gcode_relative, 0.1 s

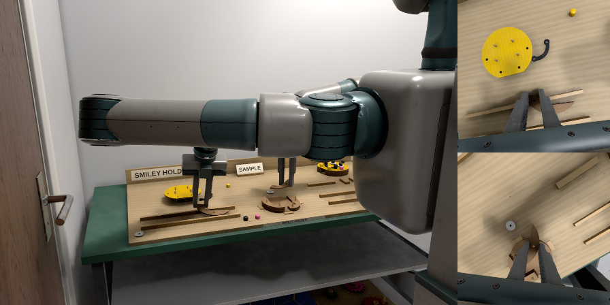R 534 63 895, 0 0 -100, -72 -70 0, 22. L 548 355 862, 28 3 -96, -16 -98 -8, 23. Base. Camera -504 631 1334, 91 -32 -28, -34 -94 -1

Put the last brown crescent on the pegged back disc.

T1 G91 G1 X-10.9 Y-2.4 Z-0.5 A0.1 B0.0 C9.1 S15.7
T2 G91 G1 X0.0 Y0.0 Z0.0 A0.0 B0.0 C0.0 S17.2
